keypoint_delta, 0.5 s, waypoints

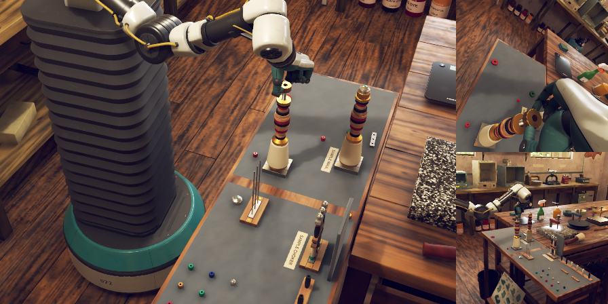R 143 783 1072, 0 100 0, 60 0 80, 14, tips 17 26 107, 17 66 109, 7 44 63, -10 43 56, -22 42 51. Base. Camera 1895, 1 67 74, 100 -1 0

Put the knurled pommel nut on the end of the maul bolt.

R500520500508499512492499490t500508496i502490496m500500500r500500500l500500500 B500500500
